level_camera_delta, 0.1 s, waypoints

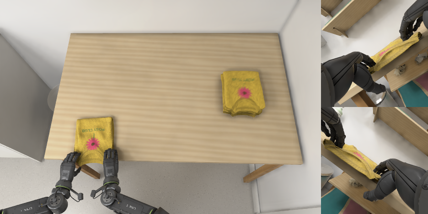R -277 1153 262, -15 78 60, -4 -62 79, 58, tips 13 4 104, 17 74 105, 3 75 105, -10 75 102, -24 77 91. L -414 1155 249, 13 78 61, -1 61 -79, 59, tips 12 -4 105, 18 -75 105, 4 -76 105, -11 -75 102, -24 -76 91. Base. Camera 1952, -3 91 41, 100 4 0

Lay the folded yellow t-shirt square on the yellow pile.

R498500490500501500500t500500500i500500500m500499500r500500500l500499500 L500502498499503501499t500500500i500500500m499503500l500500500 B500500500
